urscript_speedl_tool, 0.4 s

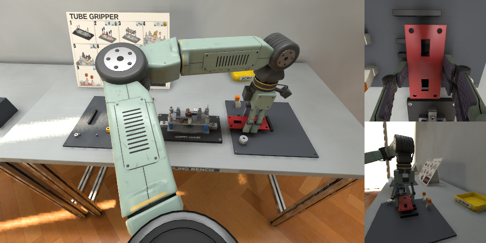R 231 434 406, 0 100 0, -5 0 -100, 58. Base. Camera 1320, 0 73 68, 100 0 0

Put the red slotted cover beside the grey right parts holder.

speedl(in_tool([0.002, 0.001, 0.010, 0.00, 0.00, 0.01]), a=5)
rq_move(152)
set_base([0.000, 0.000, 0.000])
